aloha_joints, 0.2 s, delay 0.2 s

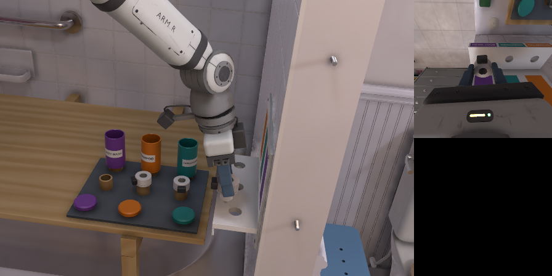R joints 37 28 105 -14 37 46, 489 -360 249, 7 -23 -97, 95 30 -1, 41. Torso joints 582. Base. Camera -177 -507 735, 83 24 -50, 32 -95 7
[0.642, 0.481, 1.834, -0.240, 0.647, 0.800, 0.37, 0.582, 0.000, 0.000, 0.000]

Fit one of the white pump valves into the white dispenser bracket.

[0.662, 0.529, 1.787, -0.253, 0.652, 0.877, 0.29, 0.582, 0.000, 0.000, 0.000]
